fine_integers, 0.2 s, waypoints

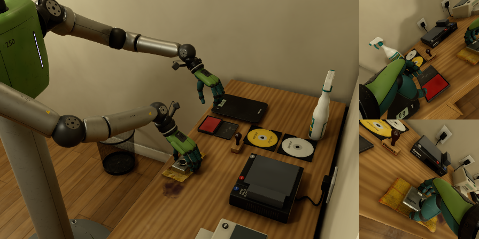R 617 100 20, 0 0 -100, 98 -20 0, 70, tips 15 5 125, 21 91 126, 4 89 126, -13 88 122, -28 91 108. L 635 376 113, 14 -16 -98, -92 34 -18, 44, tips 15 -17 124, 21 -76 125, 4 -76 126, -13 -77 121, -28 -79 109. Camera 913 -885 933, -25 78 -58, 96 30 -2
61735,9998,2045,-24302,-19888,31,7013,1518,486,12466,2115,9073,12568,383,8926,12570,-1277,8840,12172,-2813,9103,10828,63494,37563,11298,-17589,25518,-3239,4438,1511,-1695,12423,2101,-7634,12527,396,-7633,12552,-1261,-7675,12150,-2763,-7884,10942

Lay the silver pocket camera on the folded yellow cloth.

61752,9966,2020,-24300,-19883,34,7844,1418,-214,12366,2113,9259,12489,383,9126,12470,-1272,9213,12174,-2782,9246,10775,63492,37563,11298,-17589,25518,-3239,4461,1513,-1654,12462,2078,-7637,12527,399,-7676,12567,-1244,-7731,12110,-2730,-7876,10909
